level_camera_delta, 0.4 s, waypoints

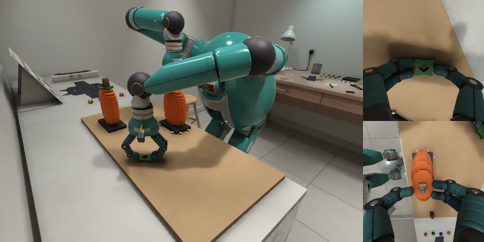R -27 234 746, 0 100 0, -77 0 -64, 31, tips 0 -26 130, 12 23 131, -12 21 131. L -108 385 518, -1 100 0, -100 -1 -3, 36, tips 0 27 129, 12 -26 131, -12 -26 130. Base. Camera 1206, 1 44 90, 100 -1 0

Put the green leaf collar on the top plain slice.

R500503499500500500485t500505498i500494498m500496498 L500500500500500500494t500495500i500505499m500505500 B500500500
